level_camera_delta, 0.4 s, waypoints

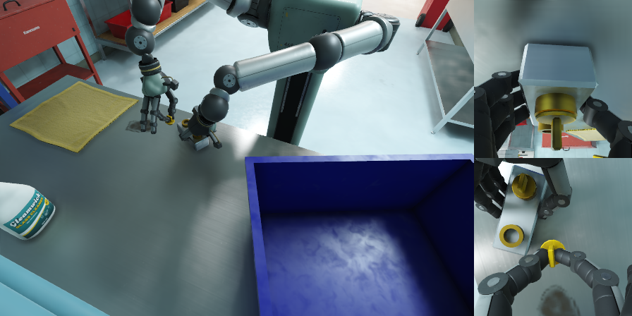R -206 527 604, 20 95 -23, -50 -10 -86, 1, tips 0 -11 144, 23 90 139, 0 8 146, -23 90 139. L -127 603 602, -36 84 40, -78 -4 -63, 48, tips 0 34 144, 23 -32 146, 0 -32 146, -23 -32 146. Camera 634, 3 77 63, 100 -4 0

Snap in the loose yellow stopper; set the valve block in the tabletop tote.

R542495541503509498499t500507497i500490506m500489495r500491505 L500499500500500501485t500461483i500524494m500523494r500523494
